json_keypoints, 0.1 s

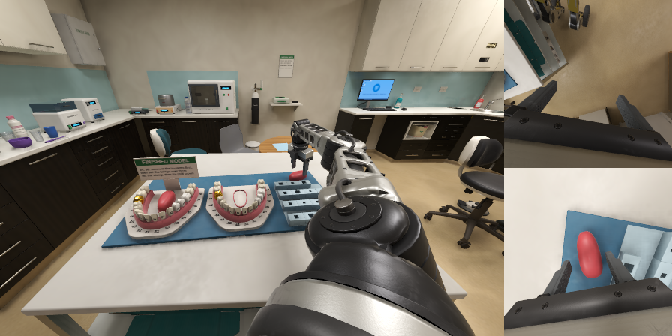R 267 -786 911, -2 -19 -98, -88 47 -7, 64. L 377 298 1240, 0 0 -100, 0 100 0, 110. Base. Head -58 28. Camera 88 -77 1287, 47 -75 -47, -85 -53 0
{"right": {"points": [270.0, -764.0, 1028.6, 304.1, -806.3, 913.7, 230.6, -766.6, 907.7]}, "left": {"points": [376.9, 298.2, 1360.4, 376.9, 363.2, 1240.4, 377.0, 233.2, 1240.4]}, "base": [0.0, 0.0, 0.000], "head": [-1.014, 0.488]}

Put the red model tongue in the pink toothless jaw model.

{"right": {"points": [271.5, -764.3, 1008.5, 305.5, -806.7, 893.7, 232.1, -766.8, 887.8]}, "left": {"points": [376.9, 298.1, 1360.5, 376.8, 363.2, 1240.5, 377.0, 233.2, 1240.5]}, "base": [-0.2, 0.0, 0.000], "head": [-1.013, 0.488]}
